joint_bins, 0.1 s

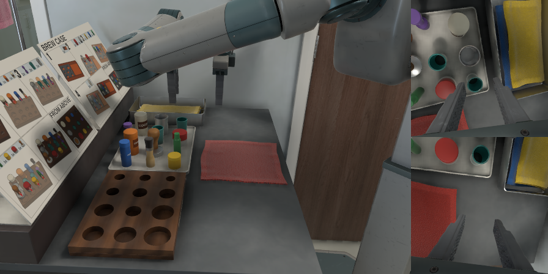R joints 73 -6 -90 93 65 -101 51, 505 142 157, 16 -13 -98, 71 -68 20, 52. L joints 59 48 -64 106 68 -86 -81, 614 257 156, 15 -13 -98, 71 -68 20, 51. Torso joints 794. Base. Camera -319 894 571, 68 -57 -46, -64 -77 1

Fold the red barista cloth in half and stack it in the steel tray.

128 129 127 139 131 129 139 108 126 131 127 140 128 124 137 101 128 128 128 128
